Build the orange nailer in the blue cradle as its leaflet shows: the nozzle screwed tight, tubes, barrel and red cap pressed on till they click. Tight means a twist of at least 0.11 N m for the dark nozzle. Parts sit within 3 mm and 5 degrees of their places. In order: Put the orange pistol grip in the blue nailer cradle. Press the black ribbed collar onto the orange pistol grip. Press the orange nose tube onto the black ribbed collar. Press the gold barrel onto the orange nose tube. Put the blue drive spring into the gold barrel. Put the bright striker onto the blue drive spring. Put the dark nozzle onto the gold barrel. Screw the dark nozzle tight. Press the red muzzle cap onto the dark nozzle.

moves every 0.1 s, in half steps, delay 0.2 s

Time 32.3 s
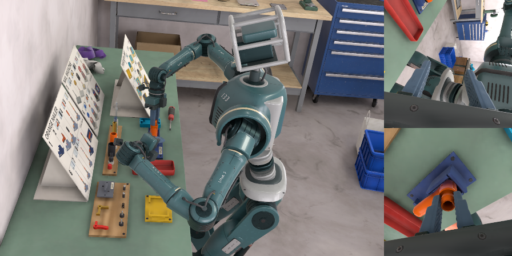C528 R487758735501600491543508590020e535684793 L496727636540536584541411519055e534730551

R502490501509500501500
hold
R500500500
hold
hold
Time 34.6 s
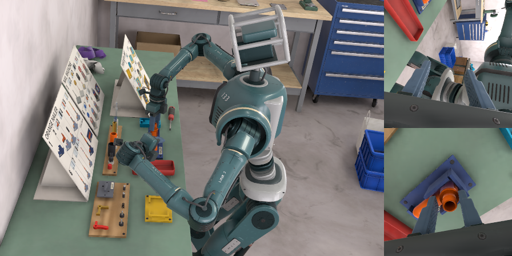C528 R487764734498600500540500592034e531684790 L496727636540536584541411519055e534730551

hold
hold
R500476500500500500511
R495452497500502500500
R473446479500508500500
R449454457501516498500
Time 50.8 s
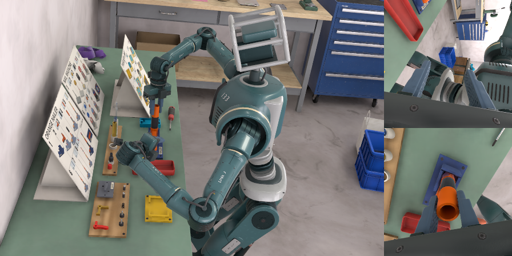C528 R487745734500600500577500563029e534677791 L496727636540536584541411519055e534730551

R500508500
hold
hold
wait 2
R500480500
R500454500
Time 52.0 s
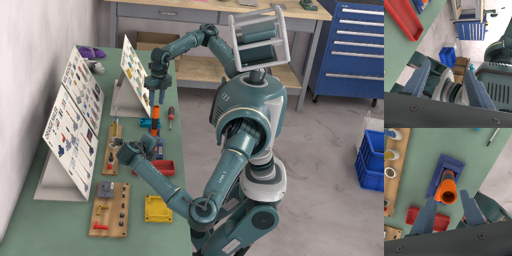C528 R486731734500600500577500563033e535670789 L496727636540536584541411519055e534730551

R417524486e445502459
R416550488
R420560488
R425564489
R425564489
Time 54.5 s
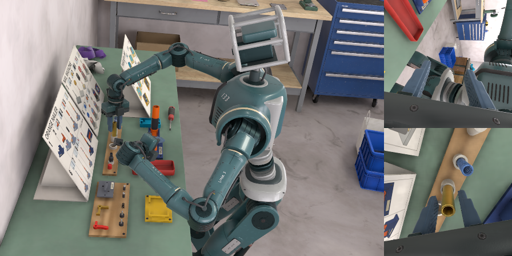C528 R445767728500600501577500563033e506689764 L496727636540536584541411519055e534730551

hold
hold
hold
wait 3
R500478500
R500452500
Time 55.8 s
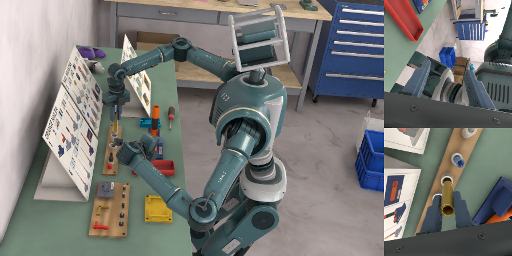C528 R447750728500600501577500563018e510679768 L496727636540536584541411519055e534730551

R566424510e547456541
R569426510e549462539
R569426510e549466535
R571426511
R574432510
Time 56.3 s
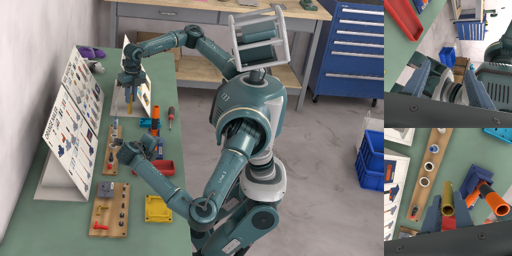C528 R464729731499600500577500563018e523668779 L496727636540536584541411519055e534730551

R580452512
R581476513
R562504510
R535520505
R513520501
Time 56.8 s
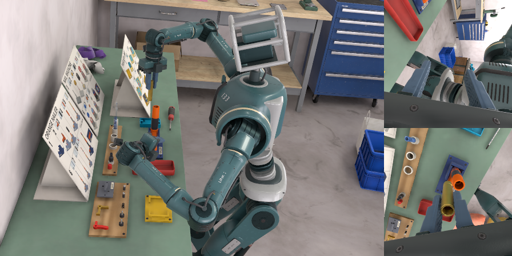C528 R485716734499600500577500563018e536667789 L496727636540536584541411519055e534730551

R504508500
hold
hold
R499512497
R500524496
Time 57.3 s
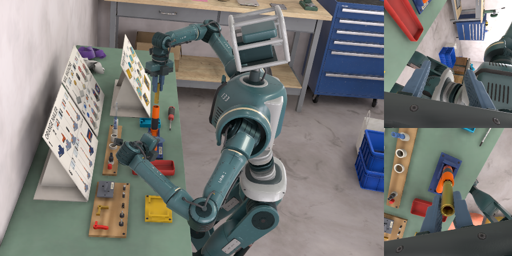C528 R488719734500600500577500563018e537668790 L496727636540536584541411519055e534730551

R501524498e500500500
R500520500
R501524498
R500532500498500499500
R500538500
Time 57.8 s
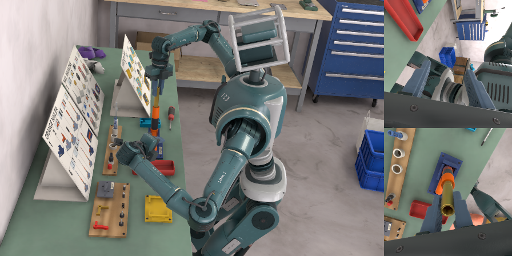C528 R488725733500600500577500563018e537669790 L496727636540536584541411519055e534730551

R500538500
R502534501
R500528500
R500524500
R500526500
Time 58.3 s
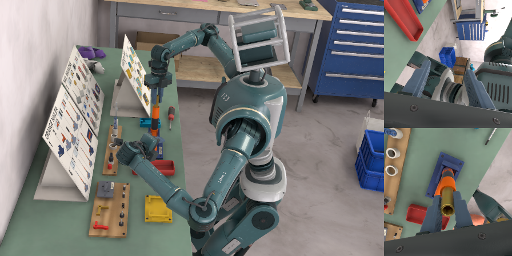C528 R488734733501600500577500563018e536673791 L496727636540536584541411519055e534730551

R500526500
hold
R502518501
hold
hold
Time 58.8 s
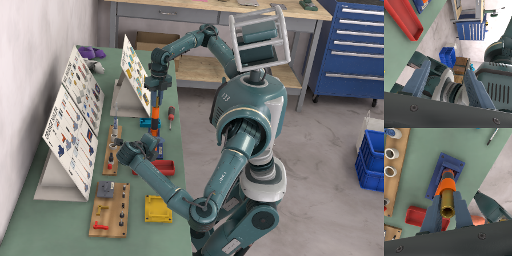C528 R488736733500600500577500564019e535673791 L496727636540536584541411519055e534730551

R500510500
R500504500
R500496500
R502492501
R502490501
hold
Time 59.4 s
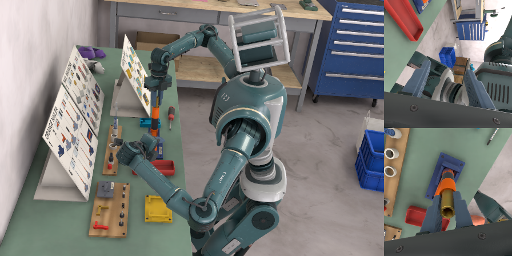C528 R487735733500600500577500563018e535673791 L496727636540536584541411519055e534730551

hold
hold
R501504498
R501510498500500500511
R500508500
hold
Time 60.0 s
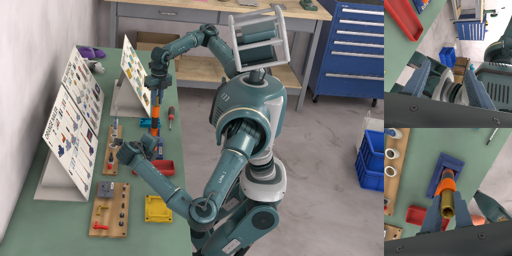C528 R488735733500600500577500563018e535673791 L496727636540536584541411519055e534730551

hold
hold
hold
R500476500
R500448500e506474494
R500420500
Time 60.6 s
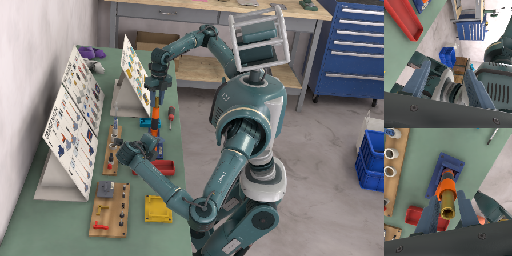C528 R488734734500600500577500563029e536673791 L496727636540536584541411519055e534730551

R493408500500500500497
R461426506
R429462512
R415514516
R418554515e456514473
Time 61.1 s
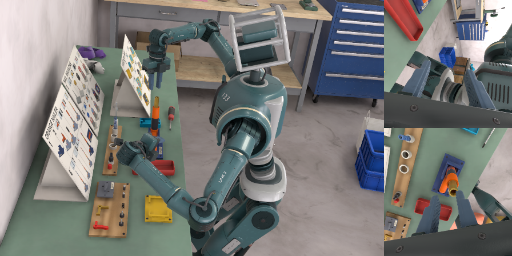C528 R480715735500600499577500563026e534666787 L496727636540536584541411519055e534730551

R422576515e456522475
R425582515e455530474
R428584514e454534472
R428586514
R429582512
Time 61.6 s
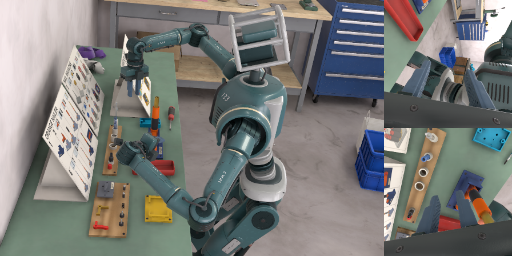C528 R459733739501600500577500563026e521673779 L496727636540536584541411519055e534730551

R433580513
R453568508
R475552506
R489528503
R497510501
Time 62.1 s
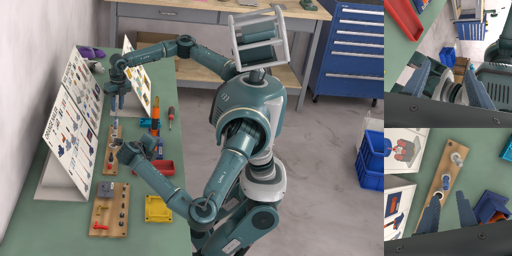C528 R445752742501600500577500563026e512683771 L496727636540536584541411519055e534730551

hold
hold
R500520500
R501538498
R501544498
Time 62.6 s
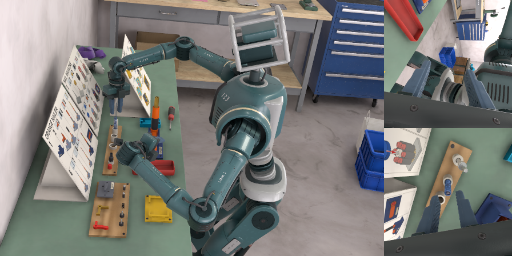C528 R444755742500600500577500563026e511684771 L496727636540536584541411519055e534730551

R501538498
R500524500
R500508500
hold
R500498500500500500482
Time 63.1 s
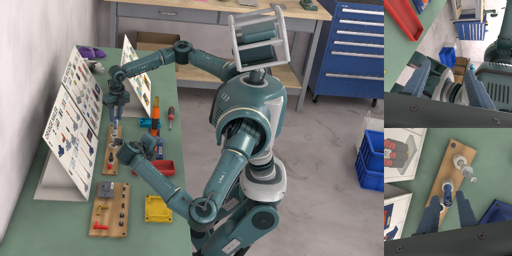C528 R444763741500600500577500563026e510688771 L496727636540536584541411519055e534730551

R500500500
hold
hold
hold
hold
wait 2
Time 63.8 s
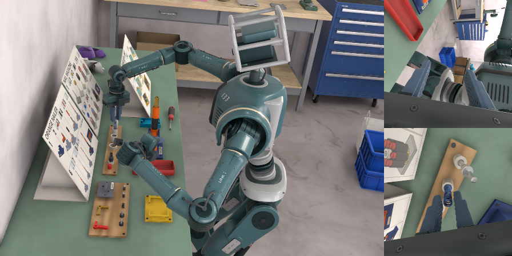C528 R444763741500600500577500563013e510688771 L496727636540536584541411519055e534730551

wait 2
R500478500
R500454500
R503428499
R510414499e512456507
R524410496e520448513
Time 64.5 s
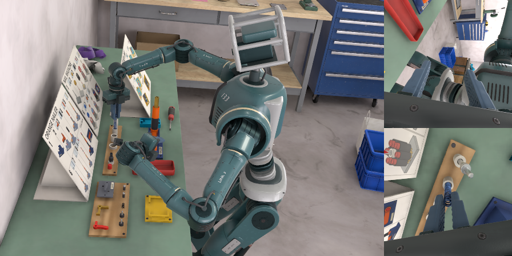C528 R445756741500600500577500563012e512684772 L496727636540536584541411519055e534730551

R539414494
R551416494
R556418490
R558420489
R558422489
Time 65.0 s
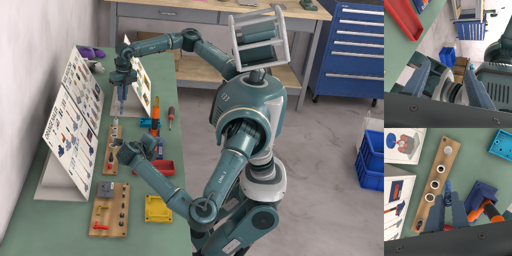C528 R454732740500600500577500563012e520672778 L496727636540536584541411519055e534730551

R557422491
R557420491e535464512
R561422488
R564428488
R571448488
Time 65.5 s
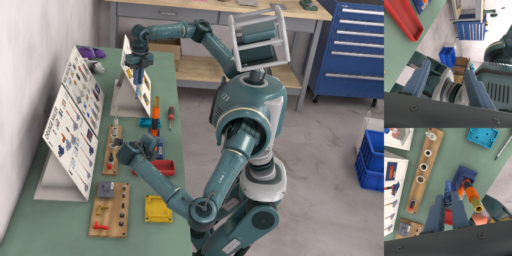C528 R470711737500600500577500563012e530663783 L496727636540536584541411519055e534730551

R576474488
R558504489
R534522495
R513518498
R503508499
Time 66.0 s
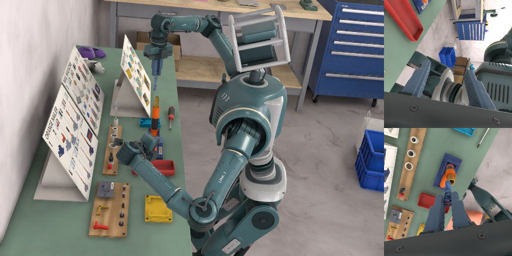C528 R486702734500600500577500563012e537662787 L496727636540536584541411519055e534730551

hold
hold
R498508499
R499518497e500498500
R499520497
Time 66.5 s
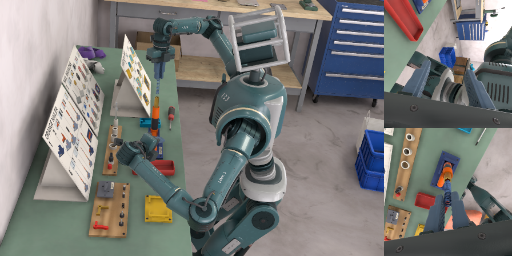C528 R488705734500600500577500563012e538663788 L496727636540536584541411519055e534730551

R500516500
R500516500
R500514500
R500508500
hold
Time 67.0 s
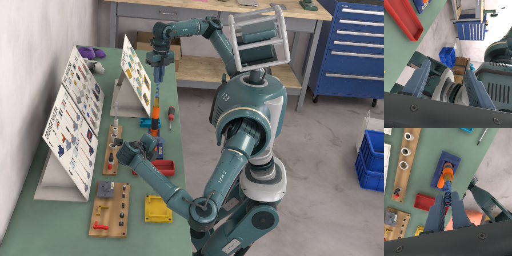C528 R488710733500600500577500563012e538664788 L496727636540536584541411519055e534730551

hold
R500518500
R500538500
R500552500
R500556500
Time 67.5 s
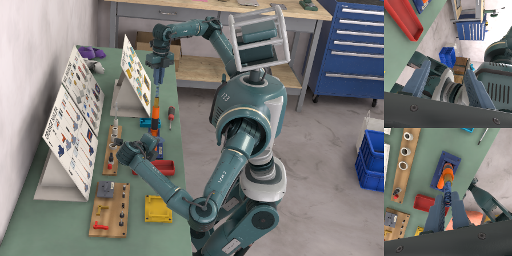C528 R488713733500600500577500563012e537665789 L496727636540536584541411519055e534730551

R500548500
R500534500500500500512
R500518500
hold
hold
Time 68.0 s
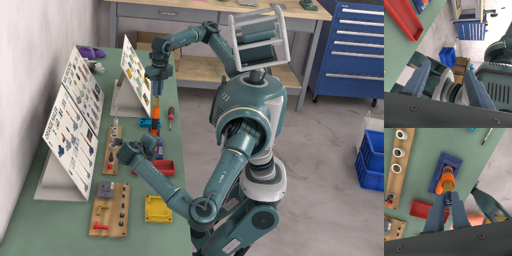C528 R488725733501600500577500563021e536670790 L496727636540536584541411519055e534730551

hold
hold
R497478501e503484495
R491460504500500500497
R463464517
R436482531
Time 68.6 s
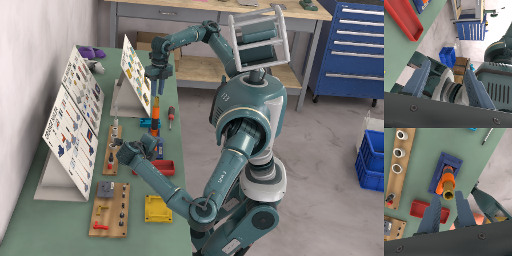C528 R487721734500600500577500563021e537667789 L496727636540536584541411519055e534730551

R422508539
R419530539
R422544539
R423550537e463520480
R423552537e462516474
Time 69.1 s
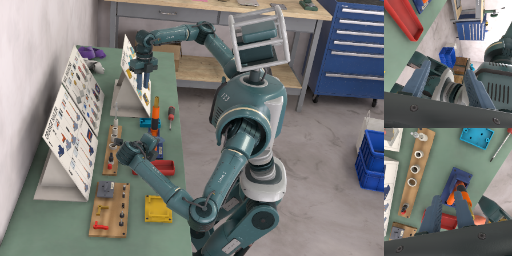C528 R467724743501600500577499563021e529670785 L496727636540536584541411519055e534730551

R422552539
R425550538
R431548532
R453544523
R474538512
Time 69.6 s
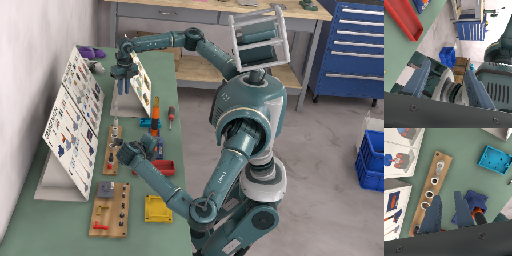C528 R447737753501600500577499563021e518677777 L496727636540536584541411519055e534730551

R490522505
R497508501
hold
hold
R500520500
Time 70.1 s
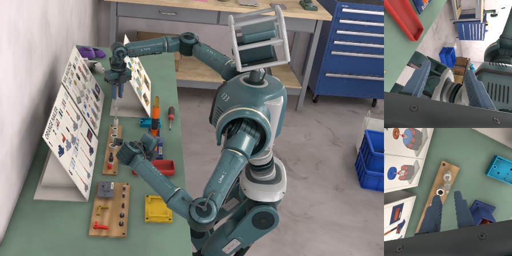C528 R444742755500600500577500563021e515680775 L496727636540536584541411519055e534730551

R497542501
R497550501
R498542499
R501524498
hold
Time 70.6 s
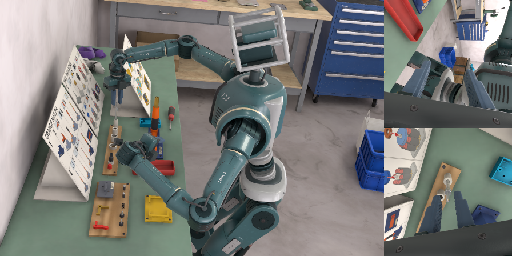C528 R443751755500600500577500563021e514684775 L496727636540536584541411519055e534730551

R500500500
R499500502500500500479
hold
hold
hold
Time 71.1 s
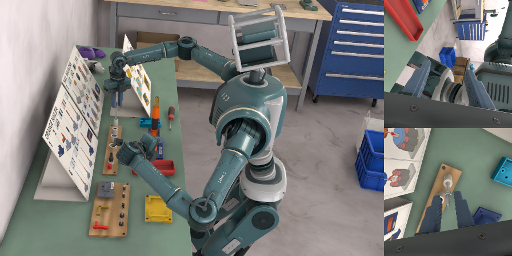C528 R443753755500600500577500563021e514684775 L496727636540536584541411519055e534730551

hold
hold
hold
hold
hold
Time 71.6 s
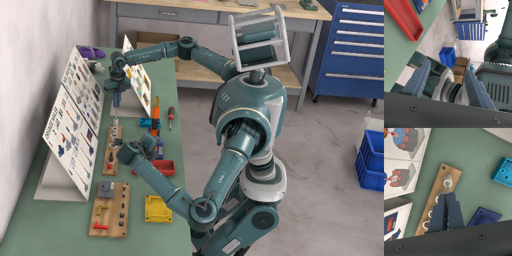C528 R443753755500600500577500563003e514684775 L496727636540536584541411519055e534730551

hold
R500476500
R500450500
R501424498
R506410499e510456499
R520404491
R537408483
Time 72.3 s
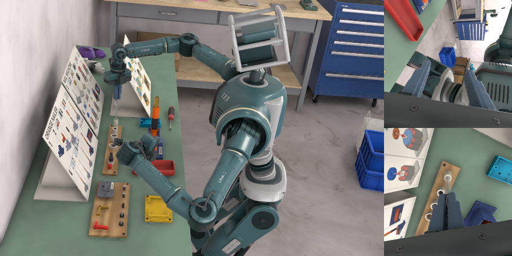C528 R444738755500600500577500563003e516678775 L496727636540536584541411519055e534730551

R552416476
R560422471
R564424469
R564424469e535466515
R564424469e534464509
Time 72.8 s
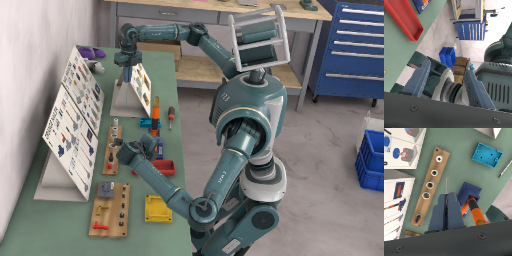C528 R458715748500600500577500563003e525667780 L496727636540536584541411519055e534730551

R564426469e532468508
R564426469e530468505
R565430467
R571448464
R574474464
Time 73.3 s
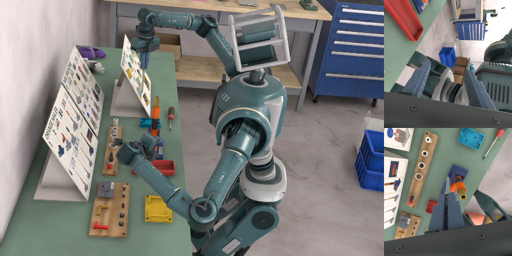C528 R475695739500600500577500564003e534658783 L496727636540536584541411519055e534730551

R557502472
R533520485
R513518494
R504508498
hold
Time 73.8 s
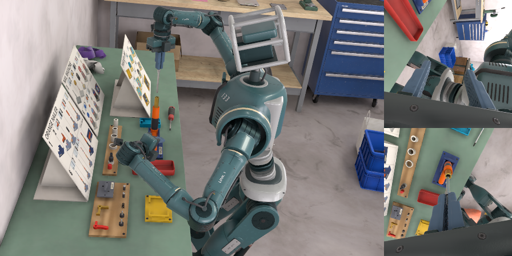C528 R488694733500600500577500563003e538658785 L496727636540536584541411519055e534730551

hold
R498512499
R498522499
R500524500e502502504
R500522500
R500528500
